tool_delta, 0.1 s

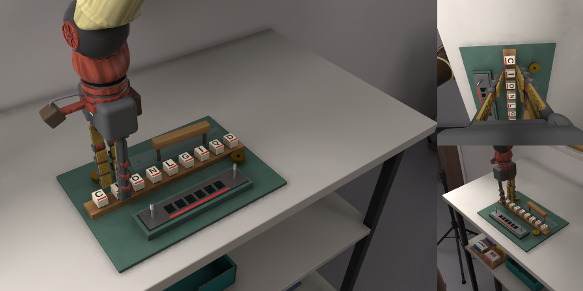R -150 544 559, -1 100 0, -59 0 81, 31. Camera 597, 2 64 77, 100 -3 0

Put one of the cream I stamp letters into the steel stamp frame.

R500499499500500500489
